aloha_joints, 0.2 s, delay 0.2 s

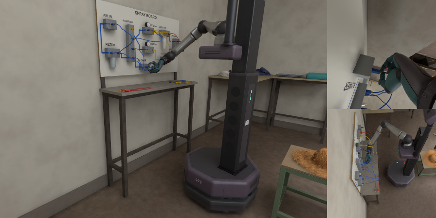R joints 30 79 46 86 25 35 73, 582 233 921, 22 97 12, -20 16 -97, 0, tips 14 39 105, 19 52 107, 7 45 62, -10 43 56, -22 41 51. Torso joints 761. Base. Camera -669 1207 996, 71 -66 -25, -68 -74 2
[0.515, 1.386, 0.811, 1.497, 0.441, 0.616, 1.281, 0.00, 0.014, 0.039, 0.105, 0.019, 0.052, 0.107, 0.007, 0.045, 0.062, -0.010, 0.043, 0.056, -0.022, 0.041, 0.051, 0.761, 0.000, 0.000, 0.000]

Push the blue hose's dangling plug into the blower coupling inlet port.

[0.516, 1.383, 0.812, 1.505, 0.444, 0.611, 1.278, 0.11, 0.018, 0.028, 0.107, 0.018, 0.066, 0.108, 0.006, 0.044, 0.073, -0.010, 0.040, 0.065, -0.021, 0.039, 0.057, 0.761, 0.001, 0.000, -0.001]
